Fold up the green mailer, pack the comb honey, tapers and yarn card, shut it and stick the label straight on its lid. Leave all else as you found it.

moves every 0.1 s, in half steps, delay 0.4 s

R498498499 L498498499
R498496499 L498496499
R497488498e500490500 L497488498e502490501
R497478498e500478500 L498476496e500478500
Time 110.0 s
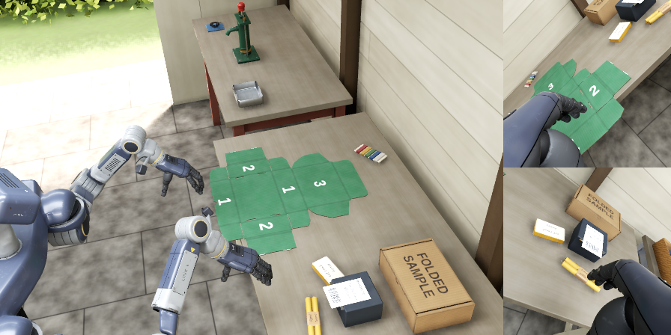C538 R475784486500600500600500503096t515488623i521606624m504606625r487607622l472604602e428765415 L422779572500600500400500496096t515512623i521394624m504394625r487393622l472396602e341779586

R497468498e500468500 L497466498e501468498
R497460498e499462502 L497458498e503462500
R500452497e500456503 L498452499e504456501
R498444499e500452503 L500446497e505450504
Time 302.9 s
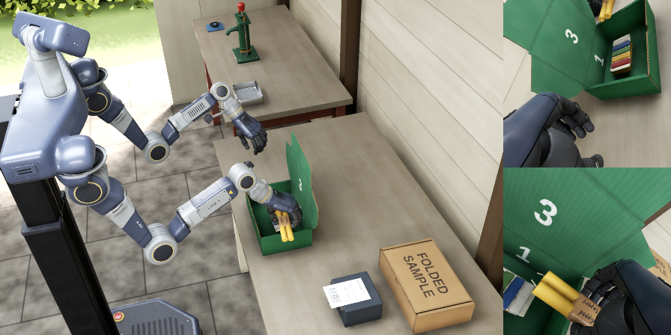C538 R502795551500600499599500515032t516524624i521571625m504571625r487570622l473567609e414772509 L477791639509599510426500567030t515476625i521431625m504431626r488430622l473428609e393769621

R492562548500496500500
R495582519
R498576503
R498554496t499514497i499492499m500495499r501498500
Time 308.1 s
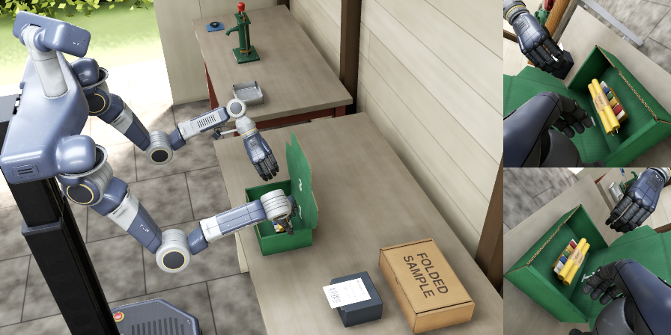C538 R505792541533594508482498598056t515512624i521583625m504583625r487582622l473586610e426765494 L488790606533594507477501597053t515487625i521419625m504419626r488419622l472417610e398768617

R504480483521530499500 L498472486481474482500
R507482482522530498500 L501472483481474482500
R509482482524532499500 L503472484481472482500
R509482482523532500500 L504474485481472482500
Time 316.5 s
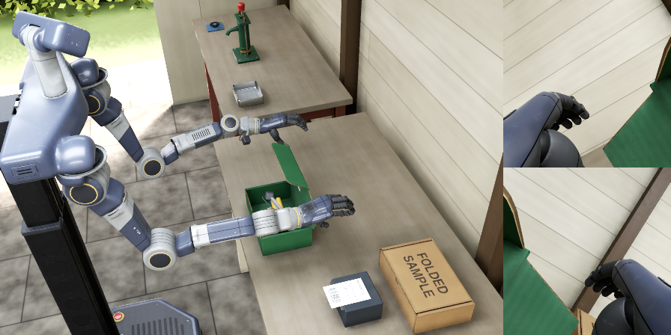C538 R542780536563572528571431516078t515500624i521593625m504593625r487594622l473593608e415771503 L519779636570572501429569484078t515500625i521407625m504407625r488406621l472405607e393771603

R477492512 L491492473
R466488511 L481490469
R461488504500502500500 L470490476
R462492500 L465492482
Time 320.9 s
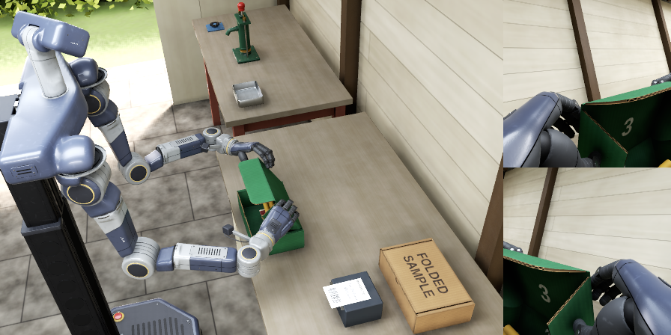C538 R498789548517557581558428538030t515530622i521574625m504576624r488575622l473577609e400777500 L485789603551556435432572508024t515464621i520427625m504425624r488423622l473421609e377777603

Rt501498501 Li500501500r500503500
R499498502t501498501r500499500 Lt501503501i501500500l500502500
Rr500499500l500499500 Lt501503501m500500501
Rl500499500
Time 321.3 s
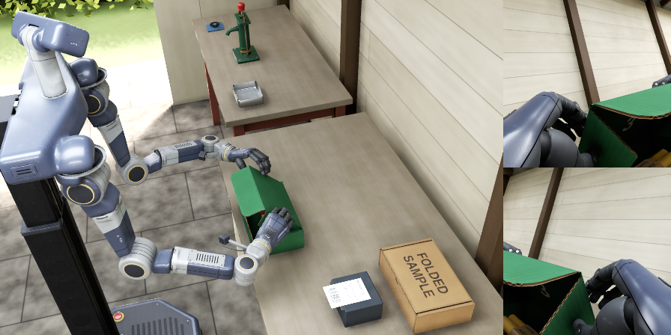C538 R496793548519555581555425537030t514527623i521571625m504573625r488569622l473571609e399777500 L484793603553554435435575509022t515467622i521431625m504429624r488431622l473429609e376777602

Rr500499500 Lt502502500i499500500
Rl500499500 Lm500499500
Rt501499500
R498498499 Lt502501501
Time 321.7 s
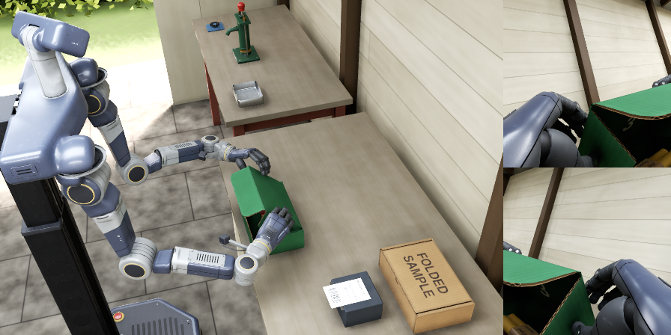C538 R497793548520555581555426538031t514525624i521570625m504572625r488567622l473569609e399777500 L484793603553554435434575509026t514471624i521430625m504430625r488434622l473432609e376777602

R505494484 Lt502501501
R512484466 L498498499502500501500
R503456458t501496500i500503500m500503500r500503500l500504500 L497496498511502506500t501501500
R483424461t501493500i500507500m500505500r500509500l500511500 L496492499521502512500
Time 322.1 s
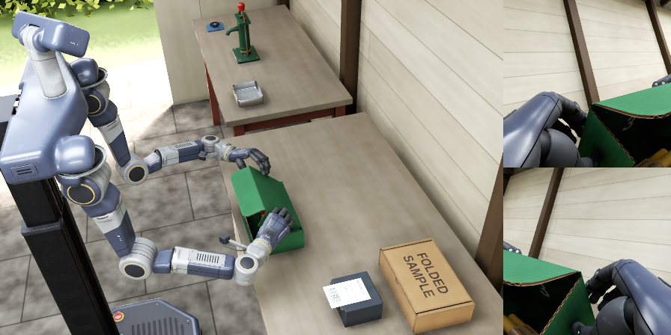C538 R497793548519555581555426538032t514524624i521570625m504572625r488566622l473568609e399777500 L484793603553554435434575509029t514473623i521430625m504429625r488434622l473432609e376777602

R459414477490506502500r500509500 L493490499526502516500
R446420500476512504500r500507500 L493490499527504517500
R435446533469516506500 L492488501527504517500
R431476560469516506500r500502500 L494488501527504517500
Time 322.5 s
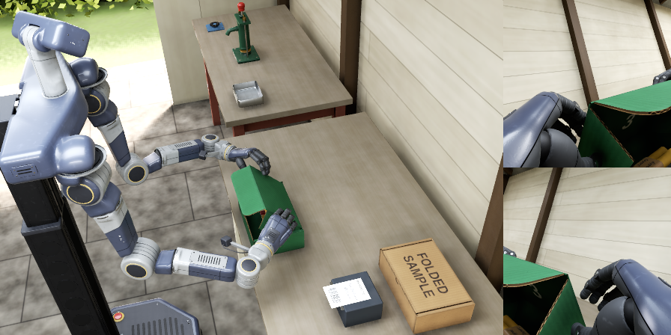C538 R498789542520555581555425538034t515523624i521571625m504573625r488567622l473569609e401777499 L484793603552558436433573512030t514474624i520428625m504429625r488434622l473432609e376777602

R432494576469516506500 L496488499527504517500
R432500579468516505500 L496490499530504517500t500504500i501501500m500499500r500494500l500493500
R432500576469514503500 L496490499529502515500t500508500i501495500m500494500r500489500l500488500
R433500574471514505500 L495488496527502517500i501495500r500490500
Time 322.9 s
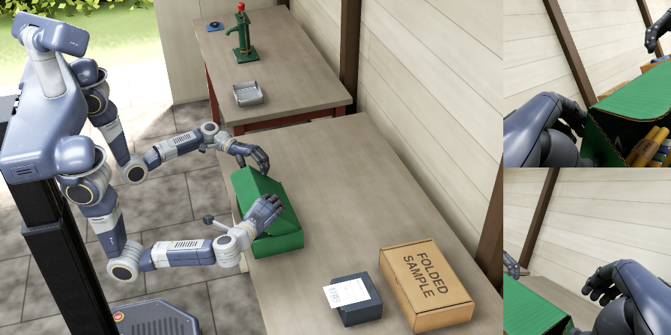C538 R486774543524570568562435545045t515517624i521577625m504577625r488577622l473579609e385779500 L482792604540577451424558529032t514475624i521427625m504429625r488434622l473432609e377777603

R436502574471516505500 L497488495527504517500i500496499
R438506574471516505500 L498490496526504516500
R448518571472516506500 L498490496526504516500
R462534572473516504500 L497490495527504517500i500501500e532490495
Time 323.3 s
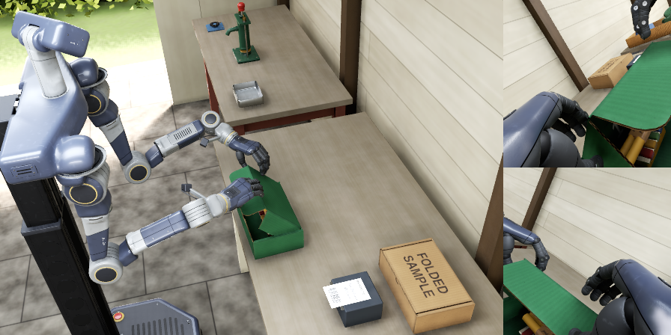C538 R473774558527583549568447550045t515516624i521577625m504577625r488577622l473579609e375778498 L481790604530589466419543540037t515478624i521425626m504427625r488428622l473426610e379776604

R482544555483512499500 L498490496521502512500
R500548523497506495500 L501492498i500503501
R506552502506500489500 L498496499502502501500
R504556495512500482500 L493504497
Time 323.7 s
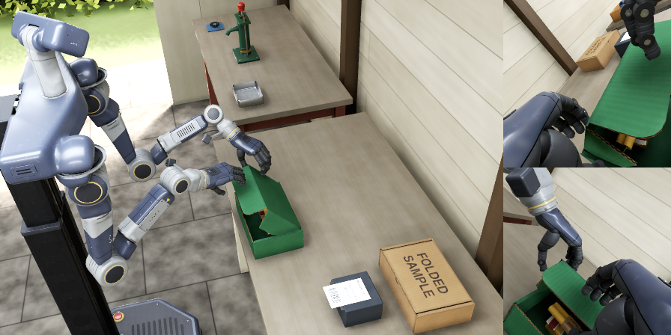C538 R460777573528592527576461552046t515516624i521577625m504577625r488577622l473579609e379779497 L481789604518597483416524549046t515483624i521421625m504423625r488423622l473420609e385775605

R504558495515500478500 L488508496500500500500
R507560498516500477500 L487512497
R510554498515502478500 L490512497
R510544498512502482500 L490510497
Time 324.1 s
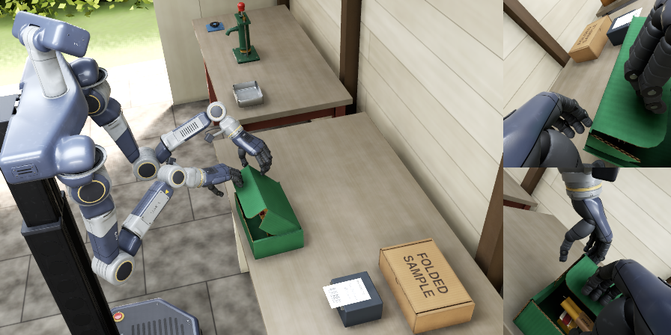C538 R459787581533592521577461550046t515516624i521577625m504577625r488577622l473579609e380779496 L481787604512599492416514552045t515483624i521422626m504423625r488423622l473420609e388774604

R511536499511500483500 L491510498i500501499
R508532499508500486500 L491512498
R506532499507500491500 L490512497
R507532501507500491500 L490512497i500502500
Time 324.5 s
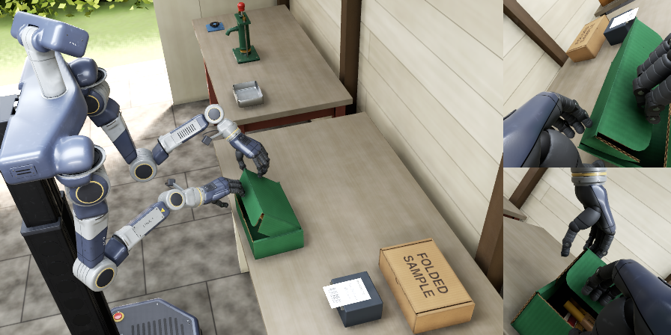C538 R461799581549582531568442544046t515516624i521577625m504577625r488577621l473579609e369777492 L478790603512599492416514552045t515483624i521423626m504423625r488423622l473420609e385775603

R506526499507500491500 L490514497
R504518498506500492500r499502501 L487518497i501503500
R500510497504500495500 L485526496
R498504496m500501501r499504500 L485530496i501504500
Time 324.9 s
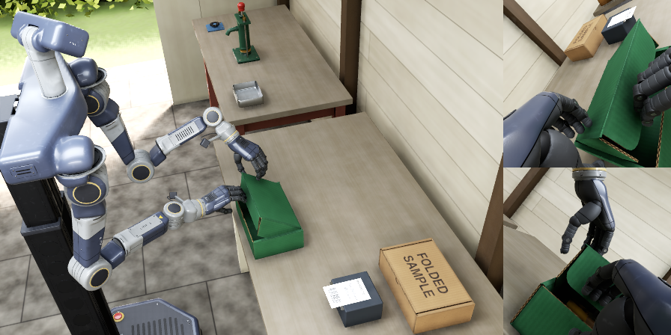C538 R462805581556575535563434541046t515516624i521577625m504577625r488576621l473579609e367777493 L477792603512599492416514552046t515483624i521422625m504423625r488423622l473420609e383776603

L487526497
hold
Rr500506501 Li501505500
Rm500503500r500507501 Li501506500
